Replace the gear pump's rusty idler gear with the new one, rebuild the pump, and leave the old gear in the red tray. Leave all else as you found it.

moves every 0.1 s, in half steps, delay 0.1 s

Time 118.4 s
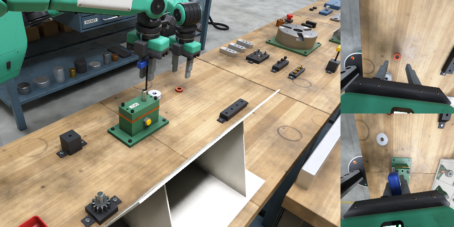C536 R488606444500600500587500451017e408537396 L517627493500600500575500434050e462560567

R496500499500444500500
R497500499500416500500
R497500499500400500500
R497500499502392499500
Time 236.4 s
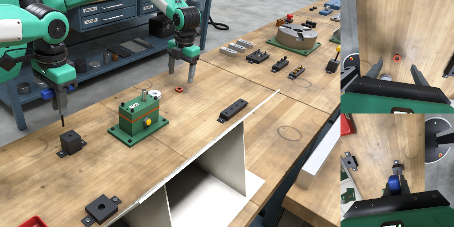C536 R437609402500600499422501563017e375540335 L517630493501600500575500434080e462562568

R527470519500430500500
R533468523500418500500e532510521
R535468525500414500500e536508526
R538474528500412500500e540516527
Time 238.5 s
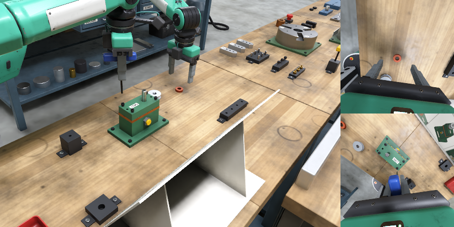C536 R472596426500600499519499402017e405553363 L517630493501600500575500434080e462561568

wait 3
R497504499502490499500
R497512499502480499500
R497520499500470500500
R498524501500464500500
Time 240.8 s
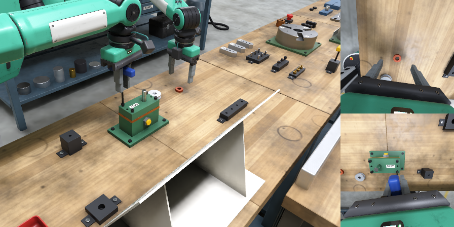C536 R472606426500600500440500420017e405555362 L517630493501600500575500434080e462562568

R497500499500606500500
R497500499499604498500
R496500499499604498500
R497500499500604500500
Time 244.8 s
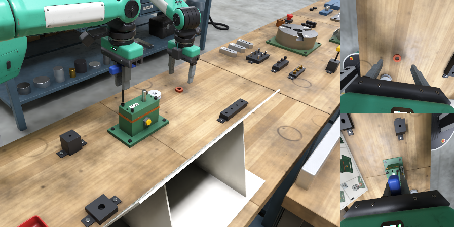C536 R472604426500600500420500559017e402545364 L517630493501600500575500434080e462562568

R497498499500390500500
R497498499500390500500
R498498501500390500500
R496498499500390500500e506518500
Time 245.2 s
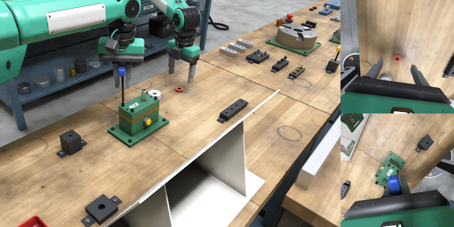C536 R472604426500600500402500483017e404550363 L517630493501600500575500434080e462562568

R496498499500390500500
R496498499500392500500
R498498501500392500500
R498498501500392500500
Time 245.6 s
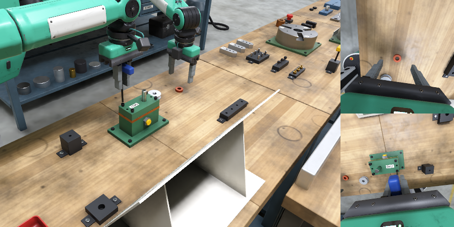C536 R472604426500600500445500417017e405554362 L517630493501600500575500434080e462562568

R498500501500392500500
R497502499500408500500
R496504499500428500500
R496504499500460500500e503504503
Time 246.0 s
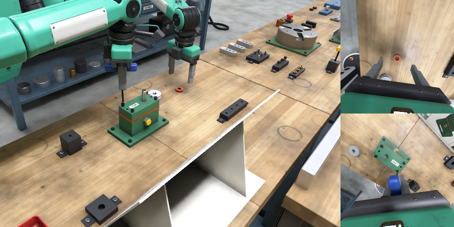C536 R472604426500600500517500401017e406559362 L517630493501600500575500434080e462562568

R497504499500486500500
R497504499
R497506499
hold
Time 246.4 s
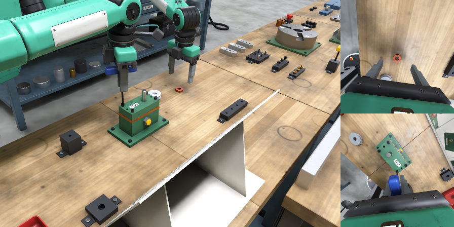C536 R472605426500600500534500406017e406559362 L517630493501600500575500434080e462562568

R497500499
hold
hold
R497500499499526498500
R497500499499556498500
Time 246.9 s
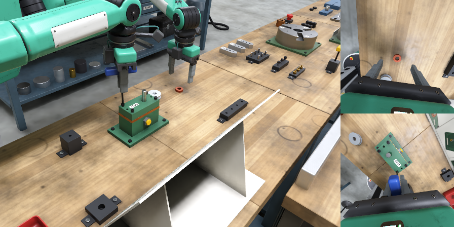C536 R472606426500600500532500405017e406559362 L517630493501600500575500434080e462562568

R497500499502582499500
R497500499502600499500
R497500499500608500500
R497500499500610500500e498482507
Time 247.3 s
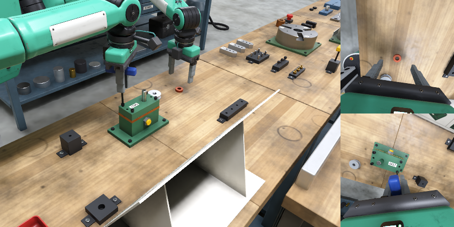C536 R472606426500600500470500405017e406558361 L517630493501600500575500434080e462562568

R497500499500610500500
R497500499499610498500
R497500499499610498500
R497500499500610500500
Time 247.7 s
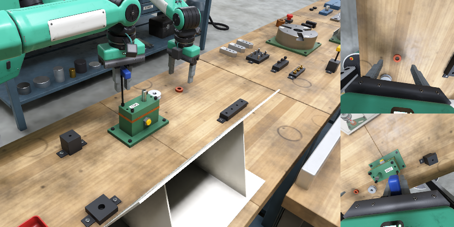C536 R472606426501600500410500456017e405554362 L517630493501600500575500434080e462562568

R497500499500610500500e499482509
R497500499499610498500
R497500499499610498500
R497500499500610500500e495476512
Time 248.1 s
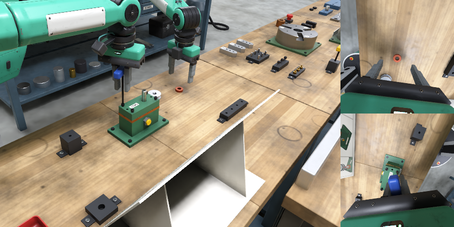C536 R472606426501600500406501535017e403549363 L517630493501600500575500434080e462562568

R497500499500610500500
R498500501497610499500
R498500501497610499500
R497502499500608500500
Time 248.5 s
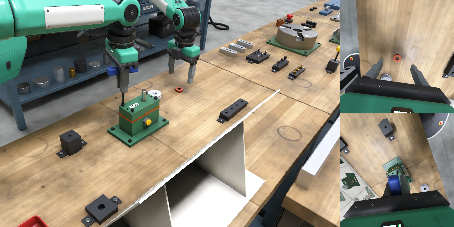C536 R472606426500600500461501592017e402544365 L517630493501600500575500434080e462562568

R497502499500610500500
R497502499499610498500e494470521
R497502499497610499500
R497502499498610501500
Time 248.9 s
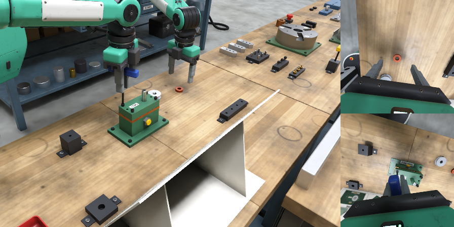C536 R472606426501600500540500592017e400538368 L517630493501600500575500434080e462562568

R497502499500610500500
R497502499500608500500
R497502499498610501500
R497502499498608501500
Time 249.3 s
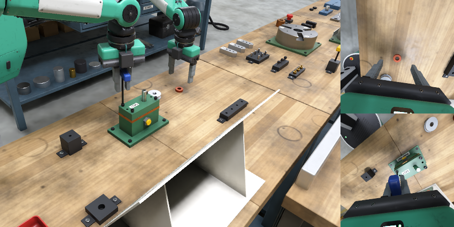C536 R472606426500600500594500534017e399532372 L517630493501600500575500434080e462562568

R497502499498592501500e495474531
R497500499499570498500
R497494499499540498500
R497488499500508500500
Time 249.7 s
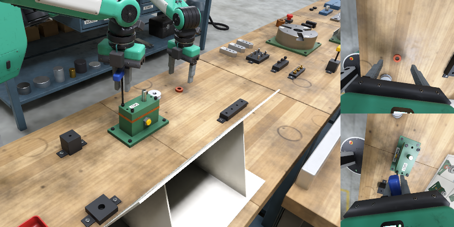C536 R472606426501600500597499474017e397526377 L517630493501600500575500434080e462562568

R497484499498474501500
R496488499500446500500
R496494501500420500500
R497498499500400500500
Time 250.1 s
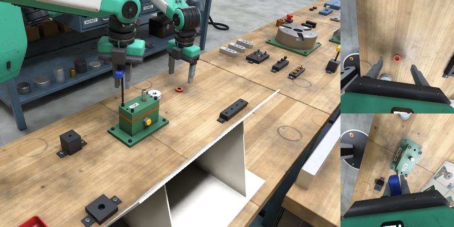C536 R472604426500600500600500499017e397526377 L517630493501600500575500434080e462562568

R497498499500392500500
R496500499500392500500
R496498499500392500500
R496498499502390499500e512530484
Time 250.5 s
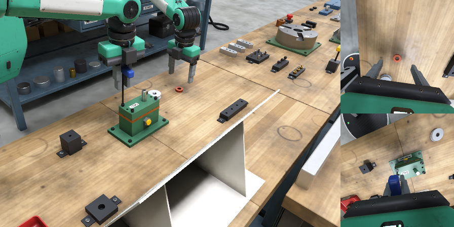C536 R472604426500600499571500570017e399533371 L517630493501600500575500434080e462562568

R497498499502390499500
R497498499500390500500
R497498499499390498500
R497498499500390500500
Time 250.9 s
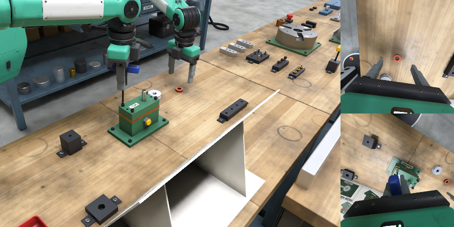C536 R472604426500600499498501600017e401539367 L517630493501600500575500434080e462561568

R497498499500392500500
R497498499500392500500e508526493
R496498499500390500500
R496498499500388500500
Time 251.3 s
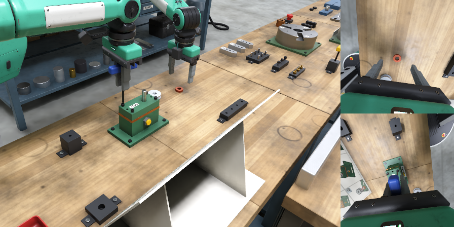C536 R472604426501600499426501568017e402545365 L517630493501600500575500434080e462562568

R497498499500390500500
R497498499500390500500
R497498499500390500500
R497498499500390500500e506520498
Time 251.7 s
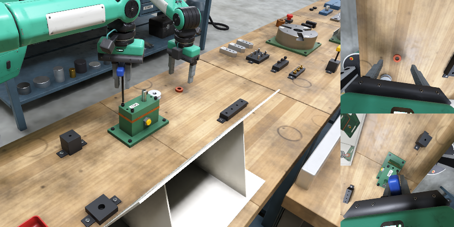C536 R472604426501600500400501493017e404550363 L517630493501600500575500434080e462562568

R498498501500390500500
R498498501500392500500
R498498501500390500500
R497498499500390500500
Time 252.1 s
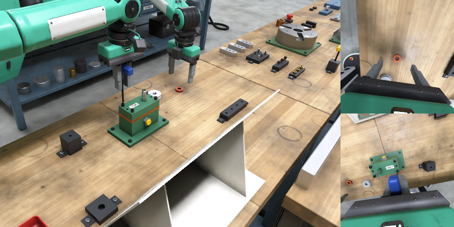C536 R472604426501600500436500423017e405554362 L517630493501600500575500434080e462562568

R496498499500390500500
R496498499500394500500e508516504
R498502501500410500500
R498504501500428500500
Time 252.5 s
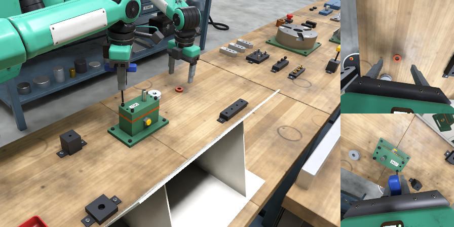C536 R472604426500600500509500400017e406558361 L517630493501600500575500434080e462562568

R496504499500458500500
R496504499
R497506499
R497506499
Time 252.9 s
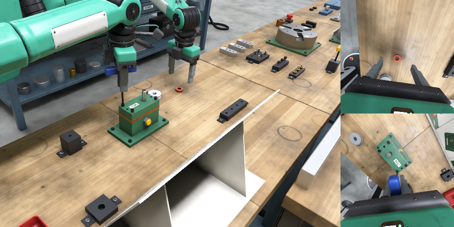C536 R472606426500600500534500406017e406561361 L517630493501600500575500434080e462562568

hold
hold
R497500499499526498500
R497500499500556500500
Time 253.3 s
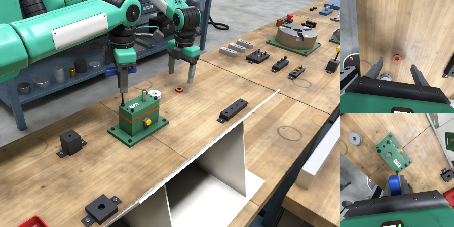C536 R472606426500600500532500405017e406561361 L517630493501600500575500434080e462562568

R497500499500584500500e499488504
R497500499500600500500
R497500499499608498500
R497500499499610498500
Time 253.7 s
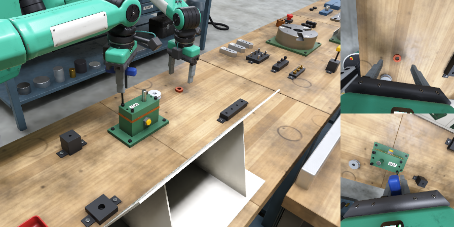C536 R472606426500600500469500405017e406558362 L517630493501600500575500434080e462562568

R497500499500610500500
R497500499500608500500e495482504
R497500499500610500500
R497500499499610498500
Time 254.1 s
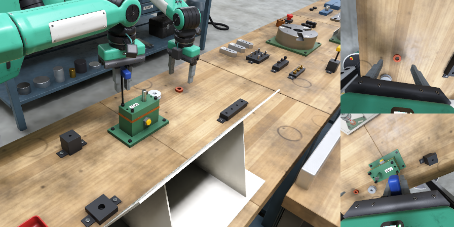C536 R472606426500600500410500457017e405555362 L517630493501600500575500434080e462562568

R497500499499608498500
R497500499499610498500
R497500499500610500500e497478509
R497500499500610500500
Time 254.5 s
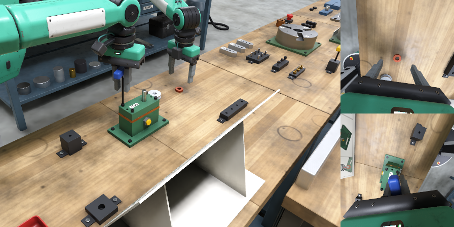C536 R472606426501600500407501536017e404551363 L517630493501600500575500434080e462562568

R497500499500610500500
R497500499497610499500
R498500501497608499500
R497500499500608500500e495474516
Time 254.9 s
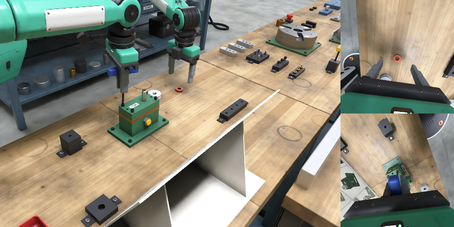C536 R472606426500600500462500592017e403546364 L517630493501600500575500434080e462562568

R497502499500608500500
R497502499498610501500
R498502501497610499500
R497502499497610499500
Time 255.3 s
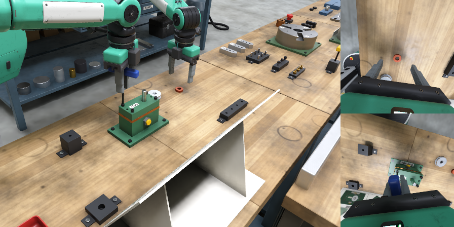C536 R472606426500600500540500592017e401540367 L517630493501600500575500434080e462562568

R497502499500610500500
R497502499500610500500
R497502499498610501500e495470529
R497502499498606501500
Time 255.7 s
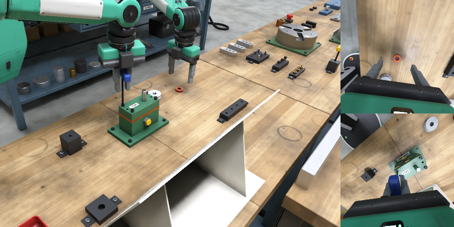C536 R472606426500600500594500534017e399534371 L517630493501600500575500434080e462562568

R497502499498592501500
R497500499498570501500
R497494499499540498500
R497486499499510498500
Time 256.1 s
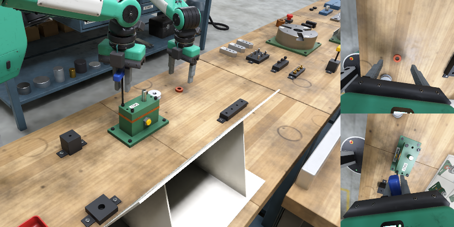C536 R472606426500600500597500474017e398528376 L517630493501600500575500434080e462562568

R497484499500476500500
R497490499500446500500
R496496499500418500500
R496498499500400500500
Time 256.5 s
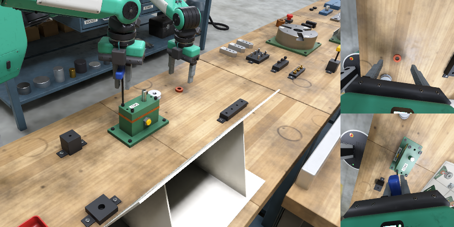C536 R472604426500600500600500499017e397528375 L517630493501600500575500434080e462562568

R496498499500392500500
R496498499500392500500e512530484
R496498501502390499500
R496498501502390499500
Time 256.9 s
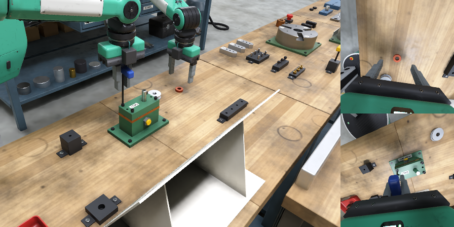C536 R472604426500600499571500570017e399534370 L517630493501600500575500434080e462562568

R497498499500390500500
R497498497499390498500
R497498499499392498500
R497498499500392500500e510528493
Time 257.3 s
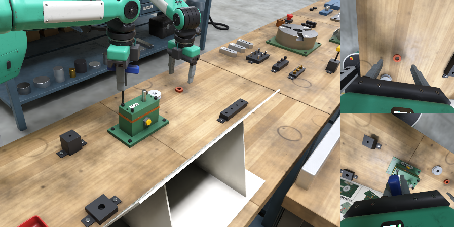C536 R472604426501600499498501600017e401541366 L517630493501600500575500434080e462562568

R497498499500390500500
R498498501502390499500
R497498499500390500500
R497498499500392500500e508522498
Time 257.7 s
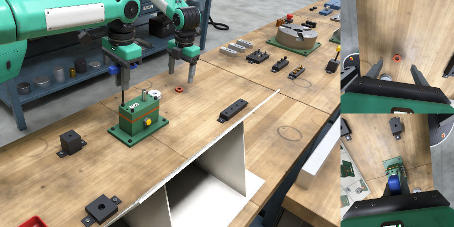C536 R472604426501600500426501567017e403547364 L517630493501600500575500434080e462562568

R497498499500392500500
R497498499500390500500
R497498499500388500500
R497498499500390500500
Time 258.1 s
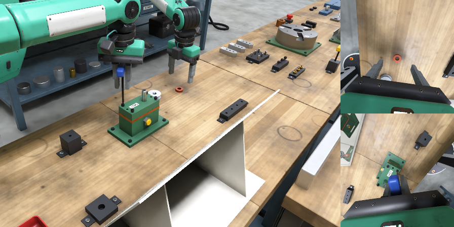C536 R472604426501600500400501493017e404551363 L517630493501600500575500434080e462562568

R497498499500390500500
R497496499500390500500
R496498501500392500500e505514503
R496498501500390500500
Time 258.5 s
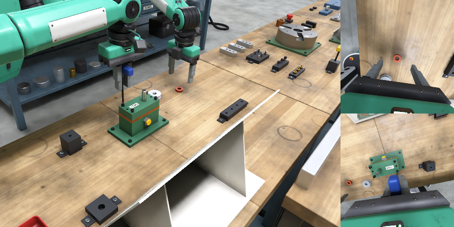C536 R472604426500600500436500423017e405556362 L517630493501600500575500434080e462562568

R496498501500390500500
R497498499500392500500
R497502499500408500500
R497504499500430500500
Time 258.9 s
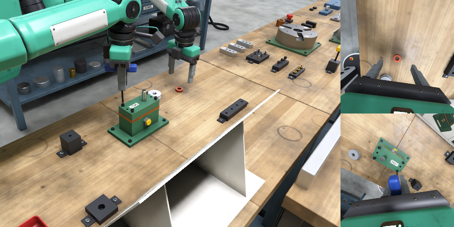C536 R472604426500600500510500400017e406559362 L517630493501600500575500434080e462562568

R496504501499460498500
R496506501499484498500
R497506499
R497506499
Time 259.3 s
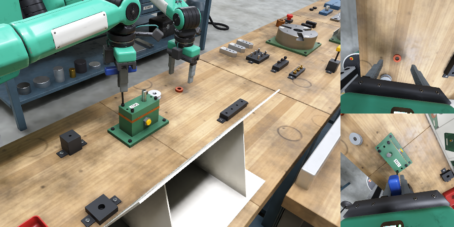C536 R472606426501600499535499406017e406561361 L517630493501600500575500434080e462562568

hold
R497500499
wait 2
R497500499500528500500
R497500499500558500500
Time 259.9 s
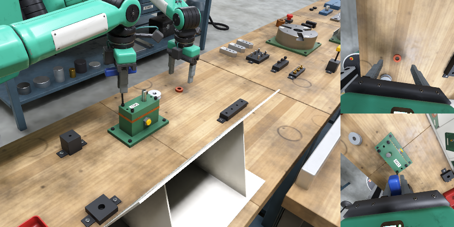C536 R472606426500600500533500405017e407562361 L517630493501600500575500434080e462562568

R497500499500582500500e499490503
R497500499500600500500
R497500499500610500500
R497500499499610498500
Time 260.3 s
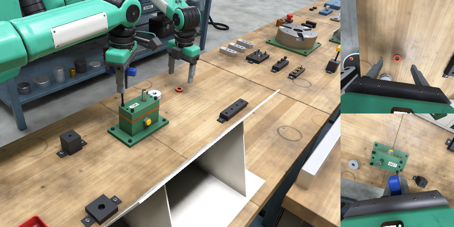C536 R472606426500600500470500405017e406559361 L517630493501600500575500434080e462562568

R497500499499610498500e497482505
R497500499502610499500
R497500499502610499500
R497500499500610500500
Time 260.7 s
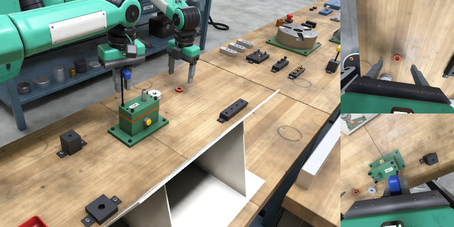C536 R472606426500600500410500456017e405556362 L517630493501600500575500434080e462562568

R497500499497610499500
R497500499497610499500e497478509
R497500499499608498500
R497500499500610500500
